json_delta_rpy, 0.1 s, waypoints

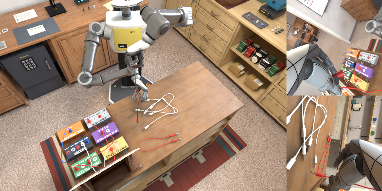R 601 51 128, 75 -34 -57, 42 91 0, 12, tips 16 31 122, 18 71 124, 7 47 80, -11 43 71. L 665 33 547, 35 1 -94, -3 100 0, 0, tips 18 -38 122, 19 -61 123, 7 -49 67, -11 -46 60. Base. Camera 1325 20 1288, -55 5 -83, 6 100 2

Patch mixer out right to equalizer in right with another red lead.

{"right": {"position": {"x": 3.1, "y": -8.3, "z": -4.2}, "rotation": {"roll": -0.6, "pitch": -0.4, "yaw": -2.0}, "grip": 0.11, "thumb": {"thumb_x": -0.4, "thumb_y": -0.1, "thumb_z": 0.0}, "index": {"index_x": -0.2, "index_y": 0.0, "index_z": -0.1}, "middle": {"middle_x": -0.1, "middle_y": -0.4, "middle_z": -0.5}, "ring": {"ring_x": 0.0, "ring_y": 0.3, "ring_z": -0.9}}, "left": {"position": {"x": 7.4, "y": -12.6, "z": -26.1}, "rotation": {"roll": -0.3, "pitch": -1.9, "yaw": -1.1}, "thumb": {"thumb_x": -6.0, "thumb_y": -18.0, "thumb_z": -9.0}, "index": {"index_x": 2.9, "index_y": 15.4, "index_z": -8.0}, "middle": {"middle_x": 0.0, "middle_y": 1.3, "middle_z": 1.2}, "ring": {"ring_x": 0.0, "ring_y": 0.5, "ring_z": 0.2}}, "base": {"forward": 0.4, "left": 0.8, "turn_left": -0.1}}
